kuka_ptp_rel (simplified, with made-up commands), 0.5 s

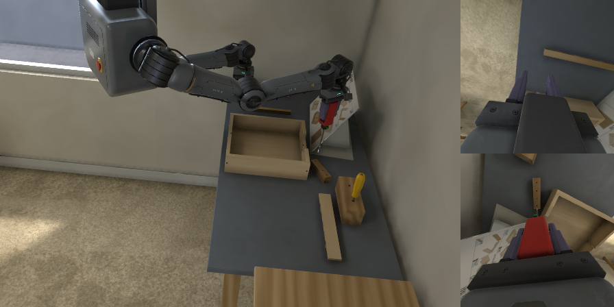R joints 61 8 12 45 -18 -107 -86, 694 -353 269, 0 2 -100, -100 -1 0, 46. L joints 36 -6 -12 66 13 -102 58, 618 144 125, 1 -1 -100, 85 -52 1, 40. Torso joints 500. Base. Camera -451 -1414 1192, 44 66 -61, 86 -50 8

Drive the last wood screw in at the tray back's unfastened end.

R: PTP_REL {A1 3.64, A2 1.94, A3 0.72, A4 -2.25, A5 -0.47, A6 -1.64, A7 -1.30}
R: GRIP(36.2)
